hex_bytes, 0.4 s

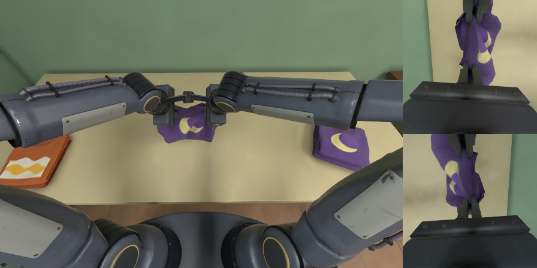R 21 449 413, -21 83 51, 0 -52 85, 7. L -86 449 412, 21 83 51, 0 53 -85, 8. Base. Head 0 54. Camera 680, 0 81 58, 100 0 0

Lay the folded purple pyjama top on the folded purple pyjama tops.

7FC8077E7800800800F1F7FF7F47EE800800800F5D800800800800800
